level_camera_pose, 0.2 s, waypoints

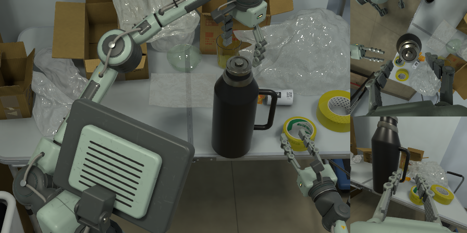R 298 1184 933, -28 0 96, 96 0 28, 41. L 155 979 1053, 0 100 0, -66 0 75, 90. Camera 1356, -1 76 65, 100 1 0
R575796483472500596596500528041 L539745513500600500434500575090

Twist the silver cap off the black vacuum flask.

L538749513500600500434500575090
